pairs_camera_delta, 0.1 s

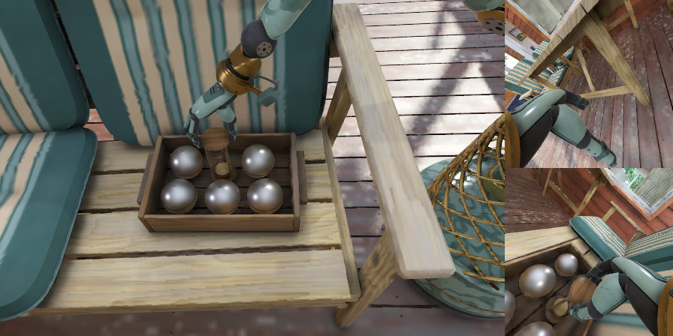R -70 -55 623, 7 66 75, -99 16 -4, 49, tips 13 8 105, 18 69 105, 4 71 106. L 394 362 177, 7 57 82, 73 -59 35, 81, tips 13 10 103, 18 -89 104, 3 -89 105. Camera 948, -7 -57 -82

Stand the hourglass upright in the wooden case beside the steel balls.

R: position x=+0 y=+1 z=+1 rotation rx=+0.0 ry=+0.2 rz=-0.1 grip=+1 thumb thumb_x=+0 thumb_y=-1 thumb_z=+0 index index_x=+0 index_y=+1 index_z=+0 middle middle_x=+0 middle_y=+2 middle_z=+0 | L: position x=-1 y=+0 z=+0
